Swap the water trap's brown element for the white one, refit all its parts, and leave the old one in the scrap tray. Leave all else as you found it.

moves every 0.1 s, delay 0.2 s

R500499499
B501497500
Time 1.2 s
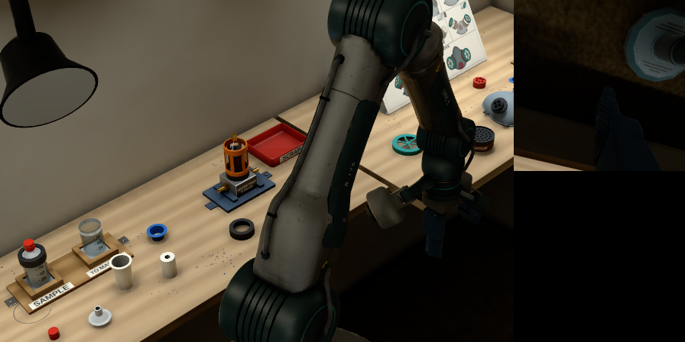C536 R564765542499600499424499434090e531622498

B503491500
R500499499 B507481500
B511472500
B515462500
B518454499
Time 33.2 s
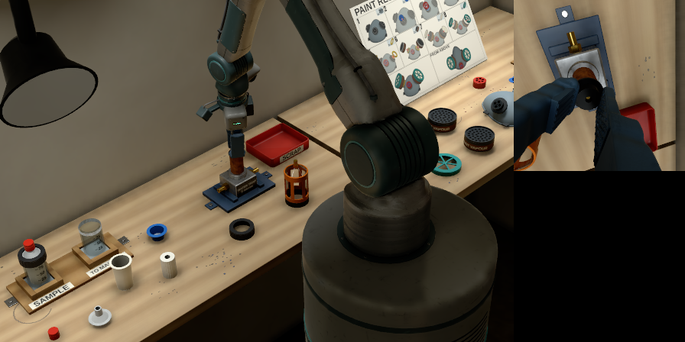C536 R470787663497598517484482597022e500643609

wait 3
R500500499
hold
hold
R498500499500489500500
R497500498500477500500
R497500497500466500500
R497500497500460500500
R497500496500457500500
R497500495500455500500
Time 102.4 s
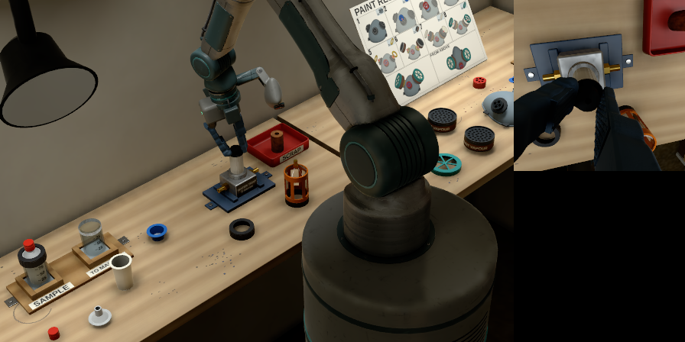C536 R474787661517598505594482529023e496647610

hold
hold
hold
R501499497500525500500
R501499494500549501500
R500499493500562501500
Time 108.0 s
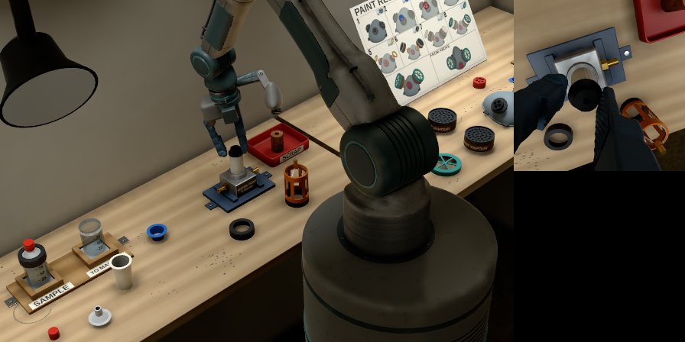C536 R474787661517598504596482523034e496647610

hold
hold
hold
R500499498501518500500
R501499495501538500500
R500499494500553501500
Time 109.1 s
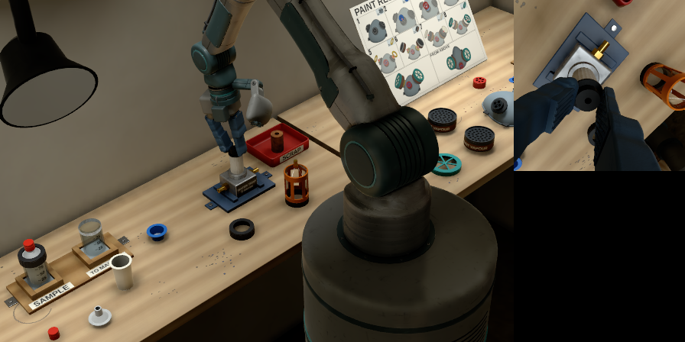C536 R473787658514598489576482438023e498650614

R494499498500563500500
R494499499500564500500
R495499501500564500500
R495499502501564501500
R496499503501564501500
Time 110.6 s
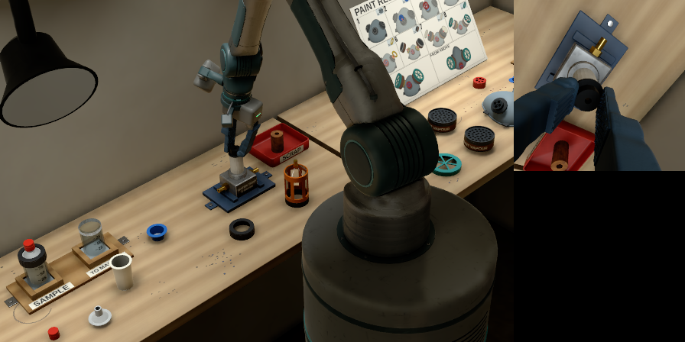C536 R468787662487598511425483564023e503643610

R505499500500542500500
R505499500500543500500
R505499499500544501500
R505499498500540501500
R504499498500534500500
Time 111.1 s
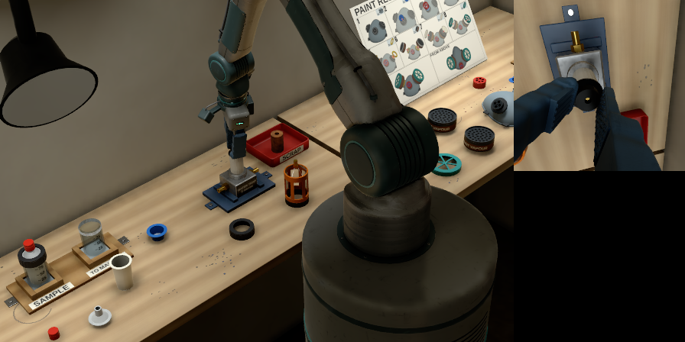C536 R470787664498598518488482598024e500643609

R503500498500526500500
R502500499500519500500
R502500499500511500500
hold
R500500499500502500500
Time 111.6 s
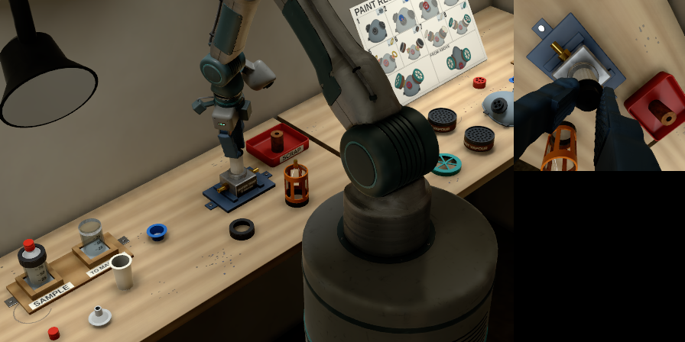C536 R472787663506598517534482592023e498644608

hold
R500500499500501500512
hold
hold
hold
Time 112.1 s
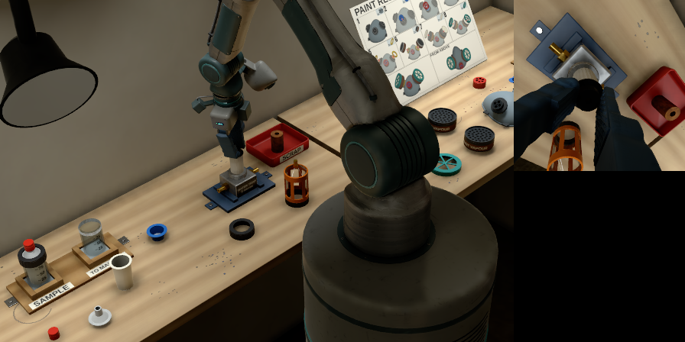C536 R472787663507598517536482592023e498644608

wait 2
R501498499
R501496500
R502492501
R501484501
R501478499500499500503
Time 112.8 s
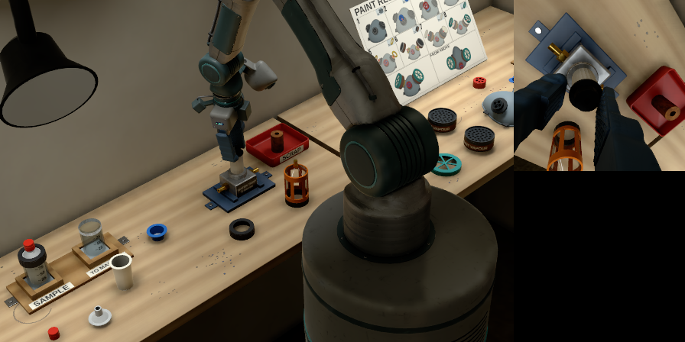C536 R472787664507598517536482592035e498644608

R502474498500493500500
R505476497499484500510
R508482497498471500500
R511490496497459500509
R512496494497453500500
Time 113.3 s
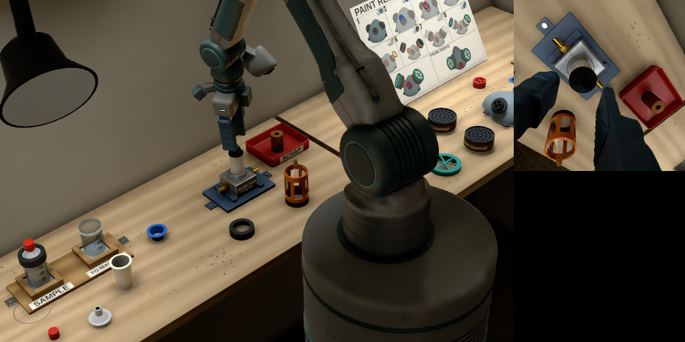C536 R473776663504599517522483596045e503636604

R512499493498451500500
R512502490498449499509
R512504488498447498500
R512506486498445497509
R513507483498443497500
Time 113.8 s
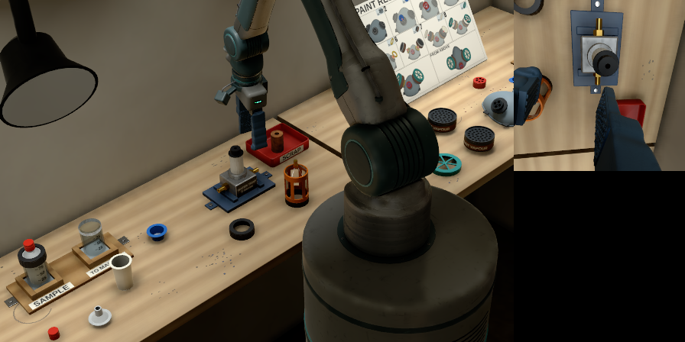C536 R479776660493599510443488581062e510634605

R515508480498442496503
R518508478499442496500
R520508477500443496500
R523508476501443496500
R525507476501444497500
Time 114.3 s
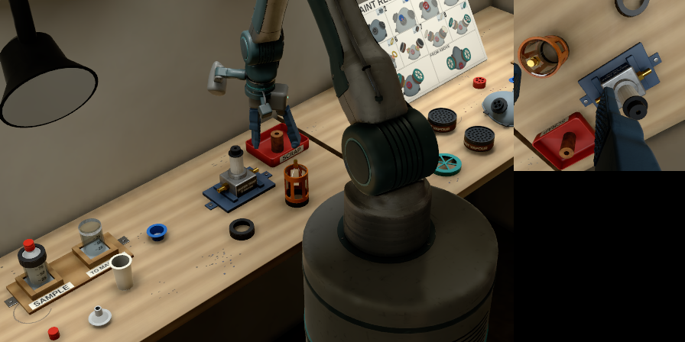C536 R487780652494600500400494495074e513634606

R527506477501446497500
R524504481501455497500
R517502487501470498500
R509501493501484499500
hold
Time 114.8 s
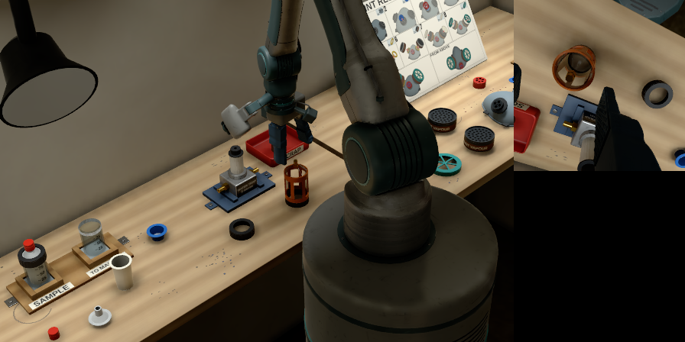C536 R499784641499600499442499419074e516632606

hold
hold
R500502499
R501506500500500500500
R501517500
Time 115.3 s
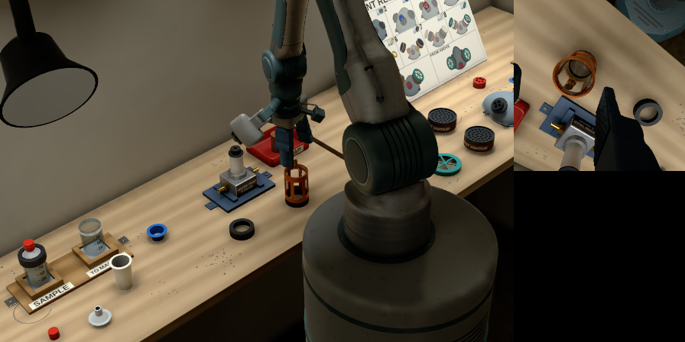C536 R501784641500600500449500414074e516632606

R501526500
R500531499
R500530499
R500526499
R501519500
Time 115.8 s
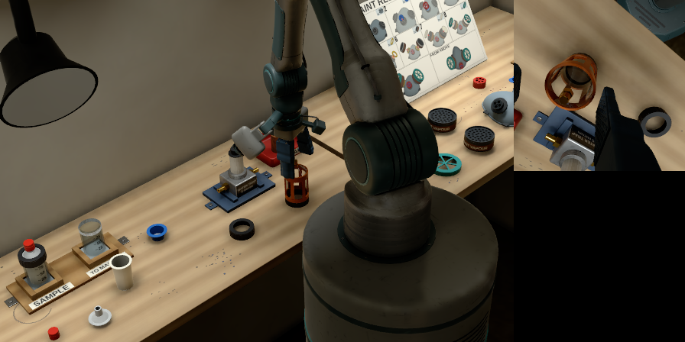C536 R501796641500600499449499414074e513642614

R502511502
R502505502500500500472
hold
hold
hold
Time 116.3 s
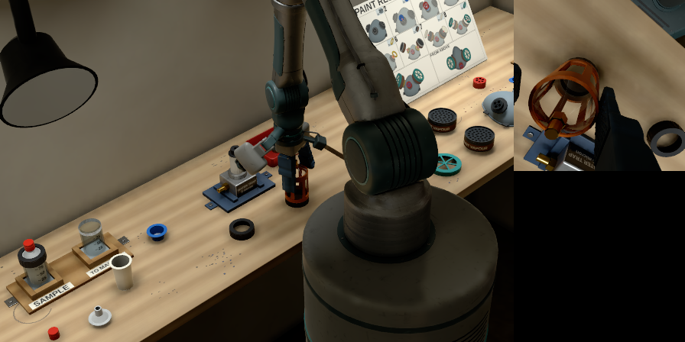C536 R502803642500600499449499414066e512647618

hold
hold
R500495499
R500490499500499500500
R499480499500494500500
R496470500500486500500
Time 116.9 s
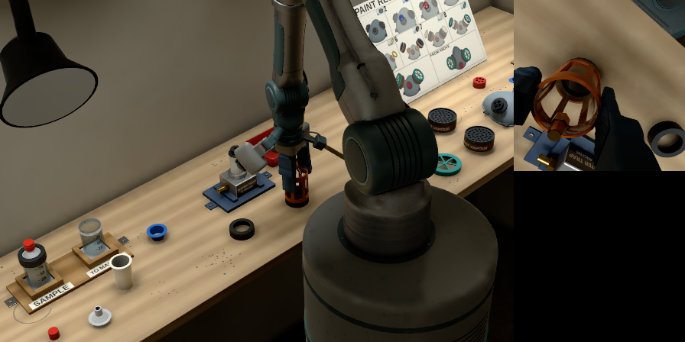C536 R502803642500600499449499414058e512646617

R492463502501471499500
R488461504500457499500
R486461506500450499500
R486461509500448500500
R486461512500447500500
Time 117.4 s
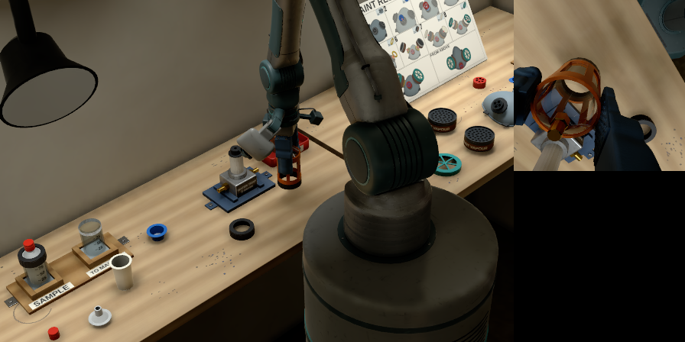C536 R498787644500600500494500400058e514634607

R485461514500447499500
R484462516500447499500
R483465517500447499500
R481475519500447500500
R479485520501448500500
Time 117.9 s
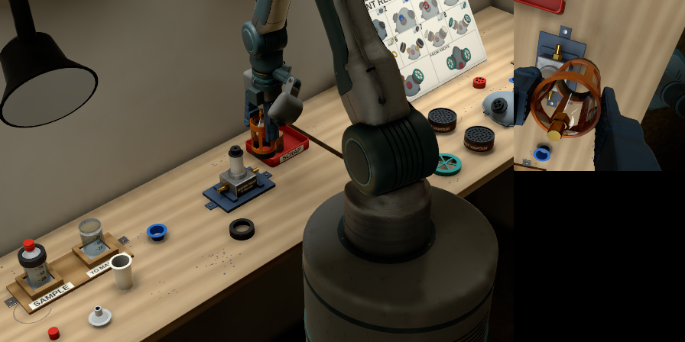C536 R490768651501600499577499436058e515627599

R477496520501449500500
R478504518501453500500
R483514512501466500500
R490521507501481500500
R496526502501492501500
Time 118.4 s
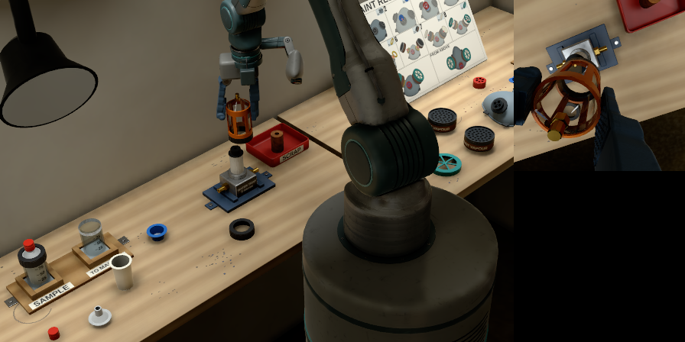C536 R479765661501600500598499518058e510632603

R499528500
R501529499
R501528499500500500500
R500525499
R500519498
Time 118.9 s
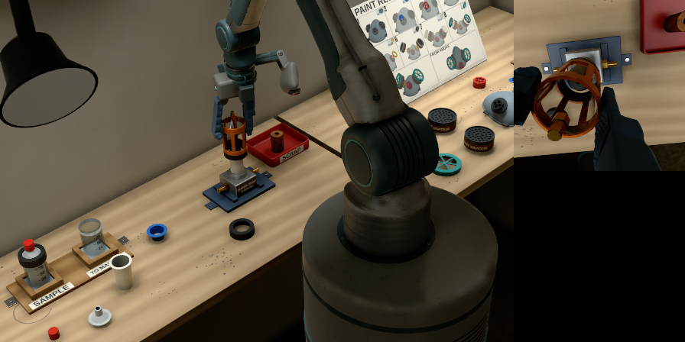C536 R477779662500600500596500529058e506641610

R500511498
R500505498
R500501499
hold
hold
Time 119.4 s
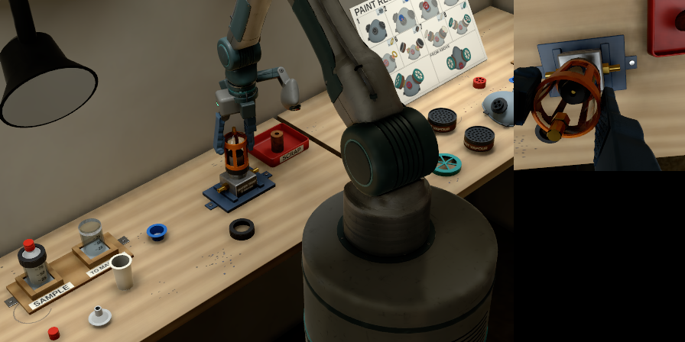C536 R477787662500600500596500529058e504644613

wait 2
R500499499
R500501499
R500502499
R500503499
R500503499
R500503498
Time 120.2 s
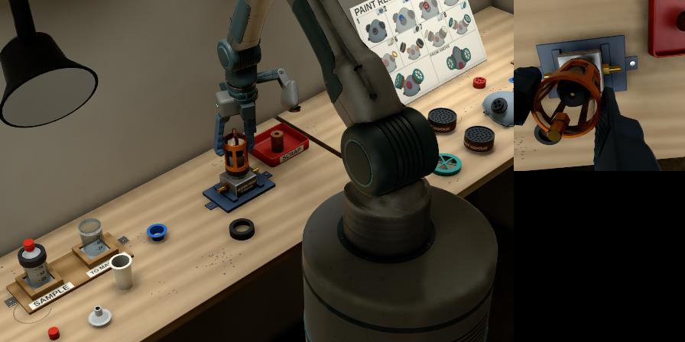C536 R477788662500600500596500529058e504645613

R500503498
R500502499
R500498499
hold
hold
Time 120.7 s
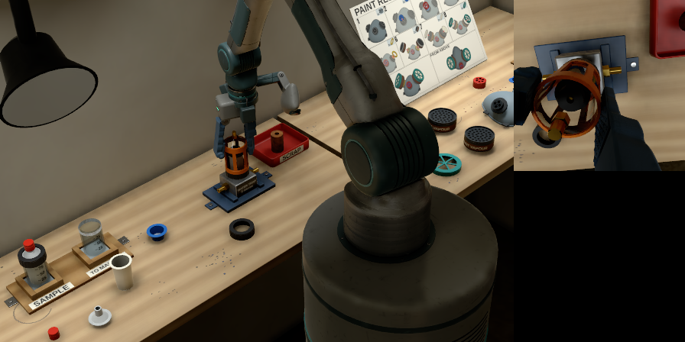C536 R477789662500600500596500529058e504646614

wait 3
R501499493500521500500
R501499488500542500500
R499499485500556501500
R496499485500560501500
R492500486500562501500
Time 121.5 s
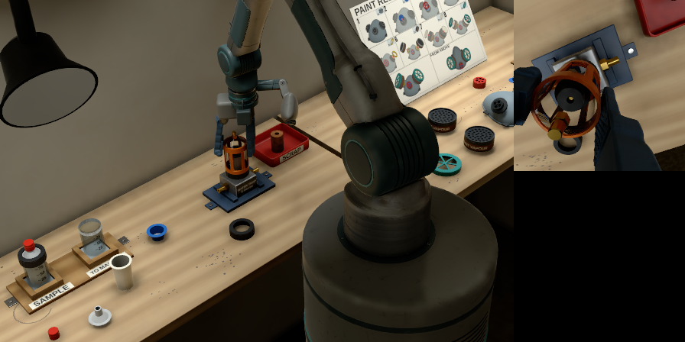C536 R477789659501600501598499481058e503645612

R489500487499562502500
R487500490500562503500
R485500493500563503500
R485500497501563503500
R484499500501563503500
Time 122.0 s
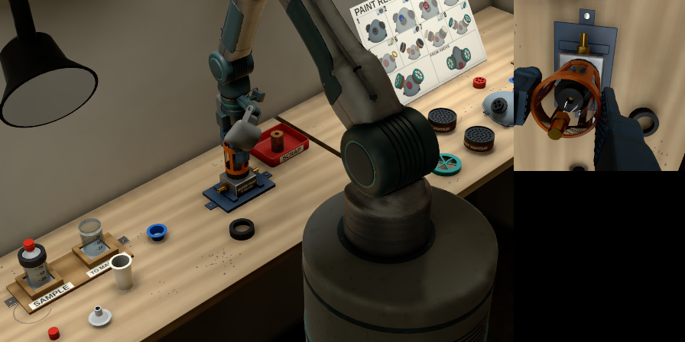C536 R473790653502600499528499404058e499645610

R485499504501562502500
R487499507501562502500
R489499510502562502500
R491499511502561501500
R495499511501551501500
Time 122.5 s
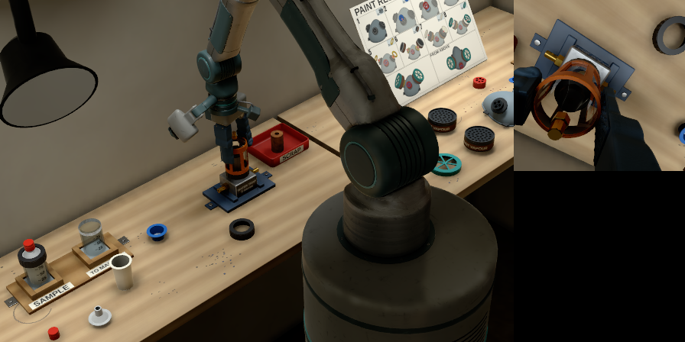C536 R466790655501600498427499432058e497647610

R497499508501537501510
R499499505501520500500
hold
hold
R501499497501496501500
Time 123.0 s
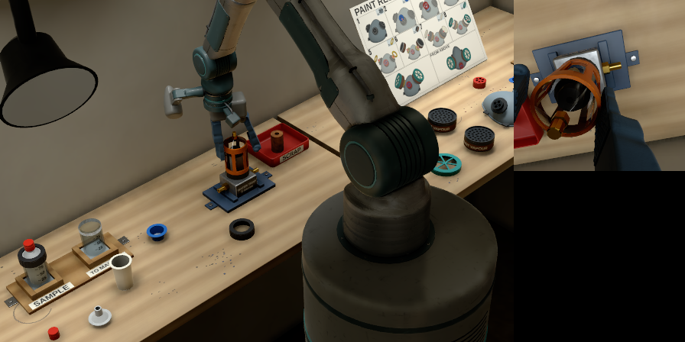C536 R464790659500600499402500482068e496649611

R501499493501479500500
R502499488500459500500
R506498485500445500500
R510498486500440500500
R514498489500438499500
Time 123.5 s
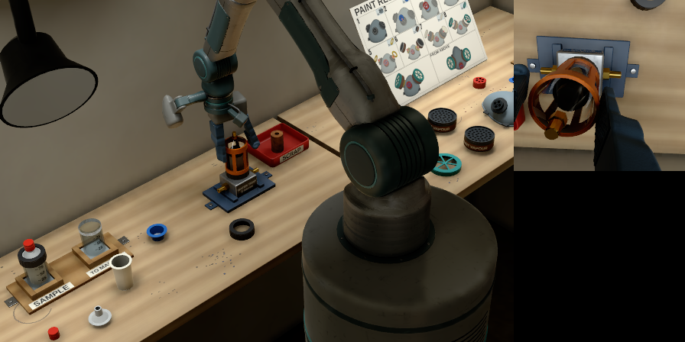C536 R465790656500600500421499438068e496647610

R515499493500437499500
R516499496500437499500
R517499499500437499500
R516499503500437499500
R515499506500438499500
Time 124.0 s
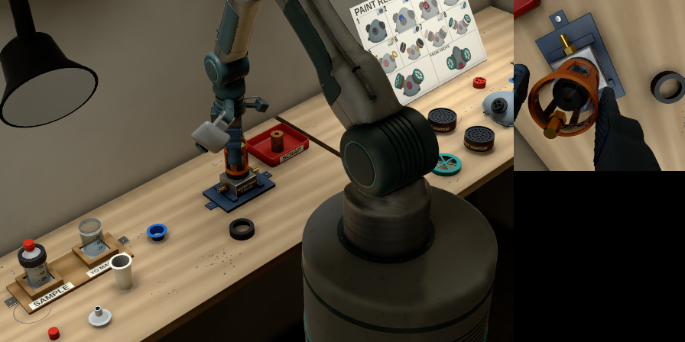C536 R472790653500600500520500402068e500644610

R513499509500438499500
R511499511500437499500
R507499514500437499500
R503499514501439499500
R500498512501450499500
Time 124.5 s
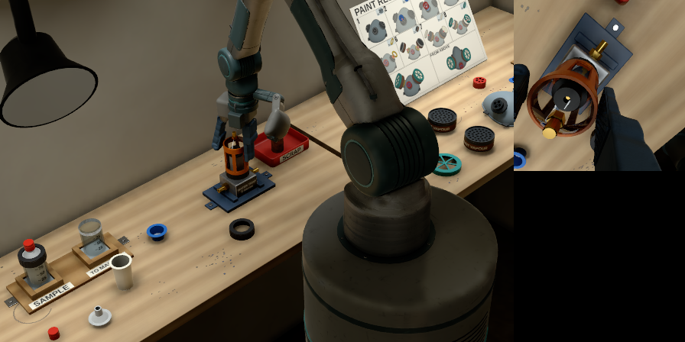C536 R478790658500600500597500474068e503645613

R498498508501463500478
R498498503500480500500
hold
hold
hold
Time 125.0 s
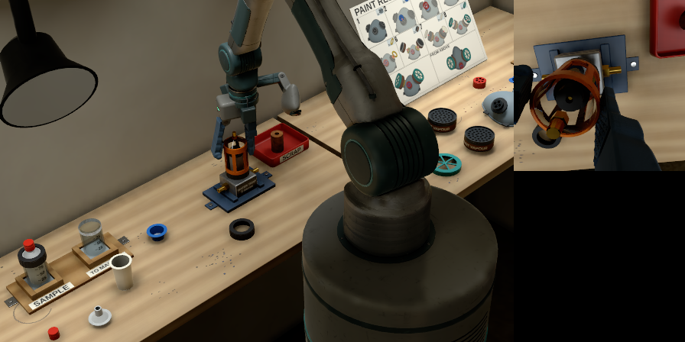C536 R477790662500600500596500529058e504646614

hold
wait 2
R501499494501521500500
R501499489500542500500
R499499486500556500500
R496499485500560501500
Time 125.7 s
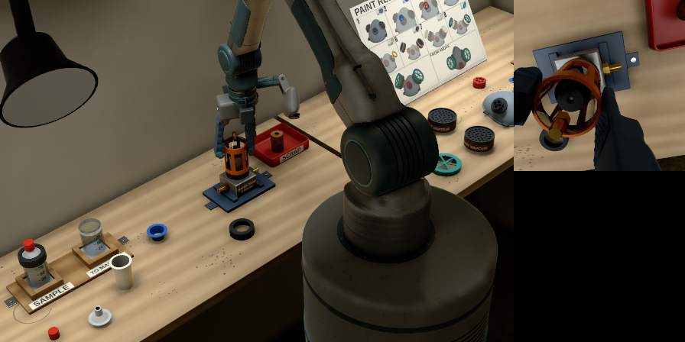C536 R477790660501600500600499501057e503646613

R493499486500562501500
R490499488499562502500
R488499490499562503500
R486499493500563503500
R485499497501563502500
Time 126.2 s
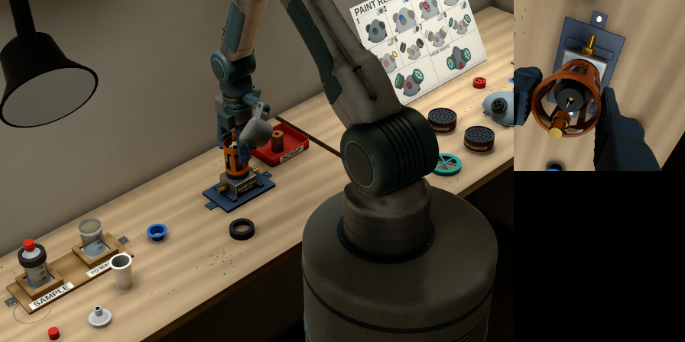C536 R474790654502600500548499412057e500645610

R485499500501563502500
R486499503501562503500
R487499506502562503500
R489499509502562502500
R491499511502561501500
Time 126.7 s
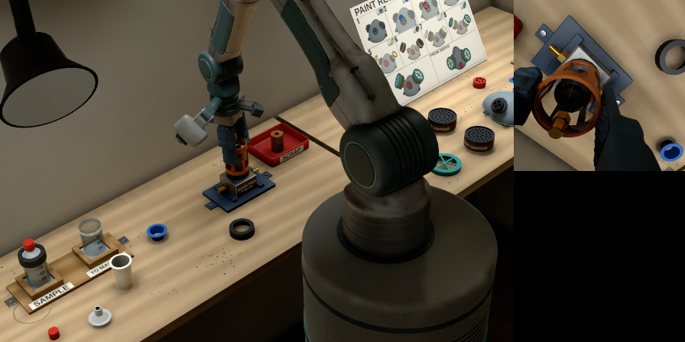C536 R467790654501600498443499418057e497647610

R495499510502550501500
R497499508502537501511
R499499504502520501500
hold
hold
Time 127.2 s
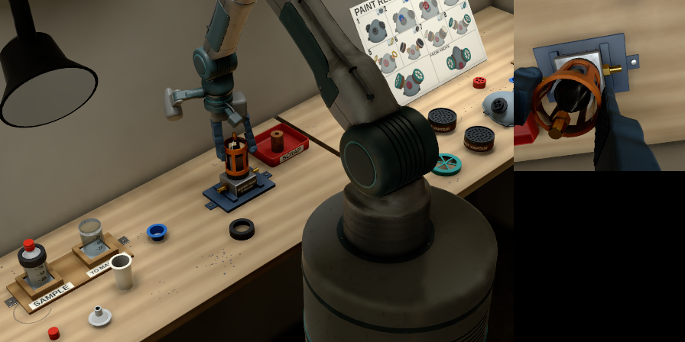C536 R464790659500600499402500482065e496649612

R500499498501496500500
R501499493500479500500
R502499488500459499500
R506498486500445499500
R510498487500440500500
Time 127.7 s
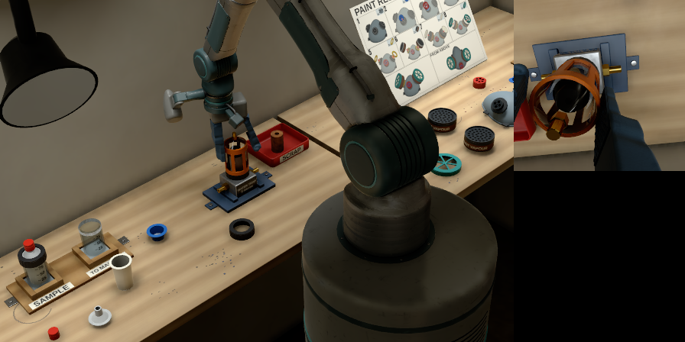C536 R464790657500600499410500456068e496648611

R514499490500438500500
R516499492500437499500
R516499496500437499500
R516499499500438499500
R516499503500438499500
